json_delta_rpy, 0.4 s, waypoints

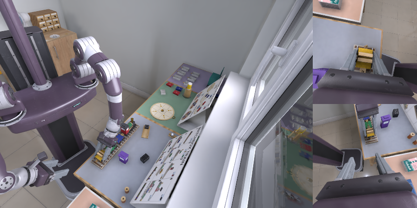R 357 -148 155, -12 67 -73, 99 17 0, 62. L 366 38 46, 12 -63 -77, -98 -20 0, 46. Base. Camera 848 -166 891, -44 59 -68, 74 67 9

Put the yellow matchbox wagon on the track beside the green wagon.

{"right": {"position": {"x": 0.1, "y": 0.1, "z": 0.0}}, "left": {"position": {"x": 0.2, "y": 1.2, "z": -6.9}, "rotation": {"roll": -0.4, "pitch": -0.2, "yaw": 0.5}, "grip": 0.45}}
